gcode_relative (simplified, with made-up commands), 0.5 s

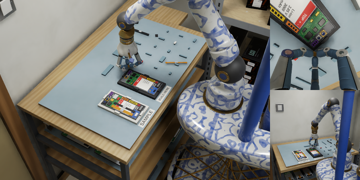R 500 -42 44, 1 0 -100, 99 10 1, 11, tips 0 -13 132, 12 7 132, -11 7 133. Base. Camera -15 966 1120, 29 -61 -74, -91 -40 -3

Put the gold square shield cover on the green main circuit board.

G91 G1 X-30.0 Y44.6 Z-4.5 A0.1 B-0.2 C-11.6 S7.3
